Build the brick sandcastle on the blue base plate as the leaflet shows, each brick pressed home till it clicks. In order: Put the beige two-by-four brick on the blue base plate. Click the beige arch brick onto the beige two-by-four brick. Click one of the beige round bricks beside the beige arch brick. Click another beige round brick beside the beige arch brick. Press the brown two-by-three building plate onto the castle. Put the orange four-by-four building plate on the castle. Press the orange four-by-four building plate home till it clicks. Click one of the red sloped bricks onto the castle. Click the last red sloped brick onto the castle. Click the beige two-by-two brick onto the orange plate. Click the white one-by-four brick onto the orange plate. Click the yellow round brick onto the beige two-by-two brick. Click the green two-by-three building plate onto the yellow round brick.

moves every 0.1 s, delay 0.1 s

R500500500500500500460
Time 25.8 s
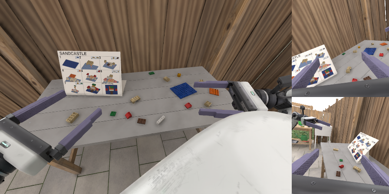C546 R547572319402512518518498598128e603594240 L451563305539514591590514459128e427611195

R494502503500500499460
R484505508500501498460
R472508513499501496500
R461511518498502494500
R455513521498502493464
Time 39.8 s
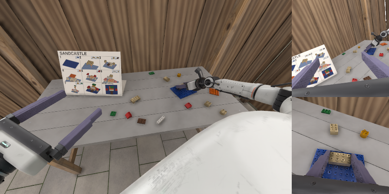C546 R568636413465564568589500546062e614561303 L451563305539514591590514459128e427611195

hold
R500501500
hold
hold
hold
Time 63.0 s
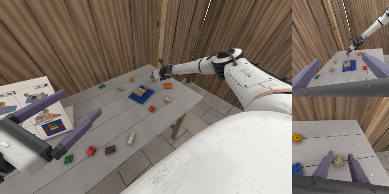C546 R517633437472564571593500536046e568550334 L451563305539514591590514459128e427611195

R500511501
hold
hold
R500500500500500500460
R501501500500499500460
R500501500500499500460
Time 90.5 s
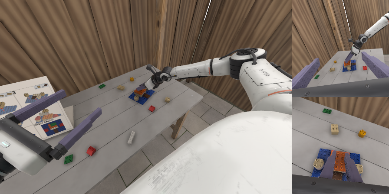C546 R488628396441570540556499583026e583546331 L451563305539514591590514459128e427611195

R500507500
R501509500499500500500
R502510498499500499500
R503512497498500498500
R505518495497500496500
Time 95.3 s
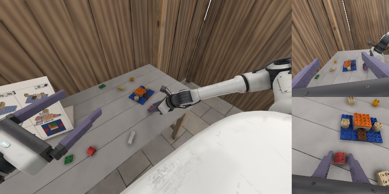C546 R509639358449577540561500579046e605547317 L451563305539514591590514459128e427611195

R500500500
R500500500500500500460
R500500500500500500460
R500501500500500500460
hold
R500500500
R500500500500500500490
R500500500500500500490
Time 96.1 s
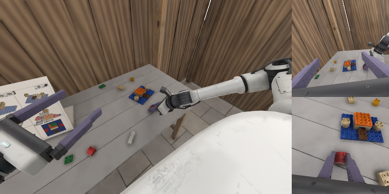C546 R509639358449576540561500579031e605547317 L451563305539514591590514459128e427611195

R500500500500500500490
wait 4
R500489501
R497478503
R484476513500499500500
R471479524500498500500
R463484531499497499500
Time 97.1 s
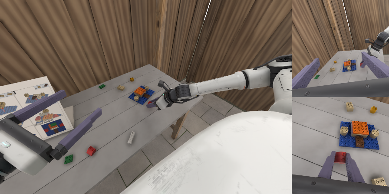C546 R502630364449576539560500580031e602545319 L451563305539514591590514459128e427611195

R460486533500497500500e465495525
R462491532500497500500e463495523
R466496528500498500500e464498519
R477504519e474502512
R489509509501499501500e485505506
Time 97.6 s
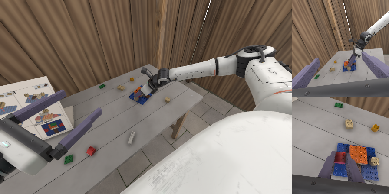C546 R484626379447577536556500583031e583544330 L451563305539514591590514459128e427611195

R497508503
R500503501500500500500
hold
hold
hold
R500503500
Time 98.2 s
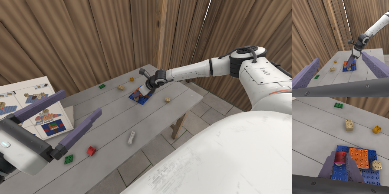C546 R483629380447577536556500583031e582545331 L451563305539514591590514459128e427611195

R500507500
R500508500
R500506500
R500505499
R501505499500500499500
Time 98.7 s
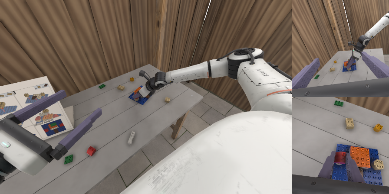C546 R483632380447577536556500583031e581546331 L451563305539514591590514459128e427611195

R501505499
R502507499499501498500
R503511498
R504514498498500498500
R505515497498500498500
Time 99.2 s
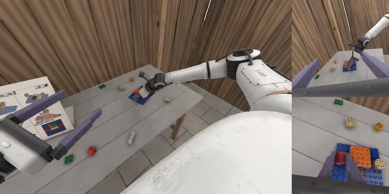C546 R483633380447577536556500583031e581547332 L451563306539513591590514459128e427611195

R505517497498501497500
hold
hold
R504513497498500497500
R503509498499500498500
R502505499499500499500
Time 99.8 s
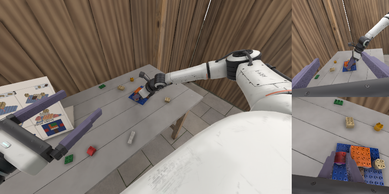C546 R483633380447577536556500583031e581547331 L451563305539513591590514459128e427611195

R501501500500500500510
R501501500500500500506
R500500500
R500500500
hold
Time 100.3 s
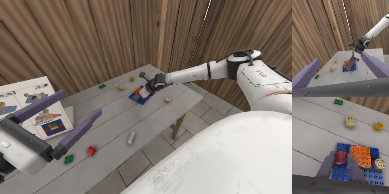C546 R483633380447577536556500583037e581547331 L451563305539514591590514459128e427611195

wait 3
R500489499 L489504500498498500500
R498477498500499500500 L476508501496495501500
R492467490500494500500e507481499 L463512502494492501500
R487463479500488500500 L454516502492490501500
R483461473500485501500 L449517502492489500500
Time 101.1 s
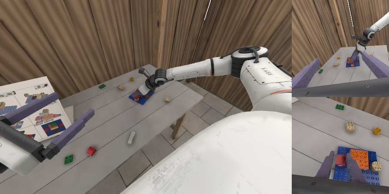C546 R481622377445576533551500586037e584541330 L439567306531520593593512466128e422609193

R481462470500483501509 L447517502492489500500
R480462469500482501500 L447518500491489500500
R480462469500482501500 L448519497490488500500e488494499
R481462469500482501500 L449520491490487500500
R481462468500482501500 L451520485490487499500
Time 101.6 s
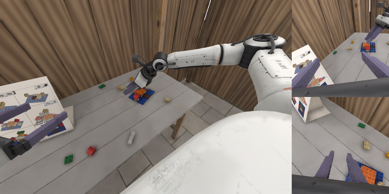C546 R471601360436575514521500598046e585535330 L411577305511536593599508485128e415605191

R481463468500482501500 L455520477490487498500
R481463469500482501500e487487504 L459520470490487498500
R482467469500482501500e484490505 L463521464489488498500
R482473469500482501500e484494505 L466520461490488497500
R482485468499482501500 L469520461490488497500
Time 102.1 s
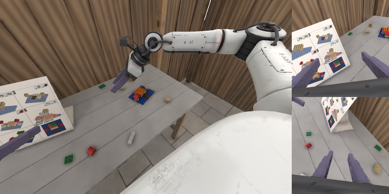C546 R461581343434574492487499599046e578530332 L388588290492553584600503507128e412603179

R482496469499483501500 L471518463491489497500e502497482
R483511469499483501500 L476514471493491497500
R483521469500482501500 L484511480495494498500
R484530469500482501500 L492506489497497499500
R484534470499483501500
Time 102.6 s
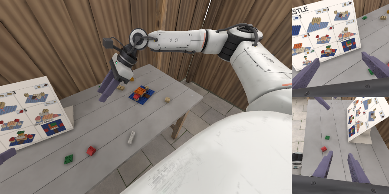C546 R451585326439573470455500589046e565535336 L375595274482564575597500523128e413601172

R484536469499483501500
R484536469499482501500 L500500501
R484536469500482501500
R485536470500483501500
R485536470499483501500e463520494
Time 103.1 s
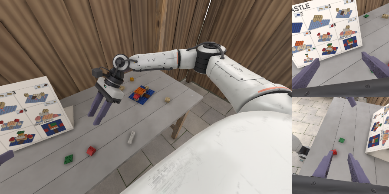C546 R442605309452572450428500569046e547548336 L375595274482564575597500523128e413601172

R485536471499483501500e462520491
R487537474500485500500e464523488
R490537478500487500500e469524486
R493528486500492501500e480517489
R497519494501497500500
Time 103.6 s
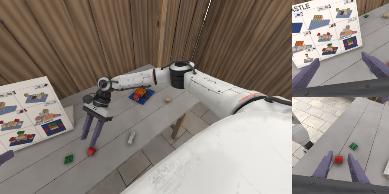C546 R436624295467570437411500546046e530560330 L375596274482564575597500523128e413601172

R500509499
R500503500
hold
hold
R499505499
R498511496
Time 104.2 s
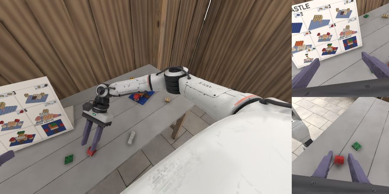C546 R435628294468571437411500545046e529561329 L375596274482564575597500523128e413601172

R497517494499500501500
R497519494
R498516497500500500500
R500512499
hold
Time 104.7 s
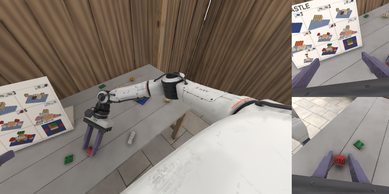C546 R434637292468570437411500545046e527566326 L375596274482564575597500523128e413601172

R500502499
hold
R500500500500500500460
R500500500500500500460
R500500500500500500460
hold
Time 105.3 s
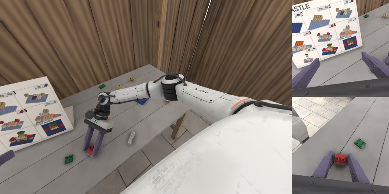C546 R434638291468571437411500545031e526566326 L375596274482564575597500523128e413601172

R500500500500500500469
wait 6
R501488501
R503478502500502500500
R510479509500508500500
R519487516500514500500
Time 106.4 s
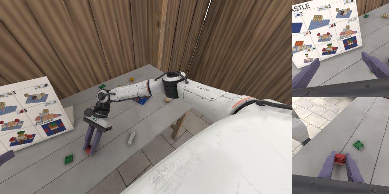C546 R435632292466571438412500548030e532562329 L375596274482564575597500523128e413601172

R524492520500517500500
R525494520499518500500
R525496520499518500500e545487507
R525496520500519500500
R525496521500519500500
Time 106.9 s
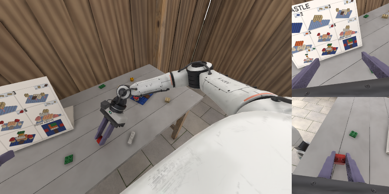C546 R448628303447571453433500574030e557555334 L375596274482564575597500523128e413601172

R525496521500518500500
R525496521499518500500
R526496521499518499500
R526496521500518499500
R526497521500518500500
